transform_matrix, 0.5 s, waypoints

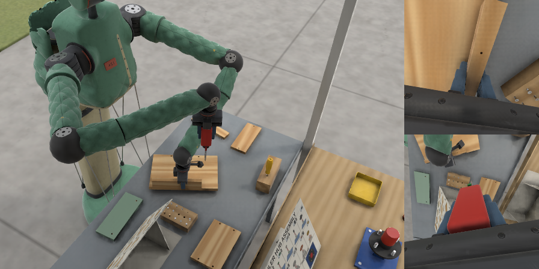R 750 -197 502, -1 1 -100, 88 47 -1, 42. L 609 -155 50, 0 -1 -100, 48 -88 1, 18. Base. Camera 1259 -1173 1612, -34 62 -71, 87 49 2
right matrix: -0.473 0.881 -0.013 0.750 0.881 0.473 0.010 -0.197 0.015 -0.007 -1.000 0.502; gripper: 0.042
left matrix: 0.879 0.477 0.004 0.609 0.477 -0.879 -0.008 -0.155 -0.001 0.009 -1.000 0.050; gripper: 0.018
base: 0.000 0.000 0.000

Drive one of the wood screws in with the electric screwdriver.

right matrix: -0.473 0.881 -0.014 0.749 0.881 0.474 0.009 -0.196 0.014 -0.008 -1.000 0.502; gripper: 0.032
left matrix: 0.879 0.476 -0.012 0.609 0.477 -0.879 0.015 -0.155 -0.003 -0.019 -1.000 0.052; gripper: 0.001
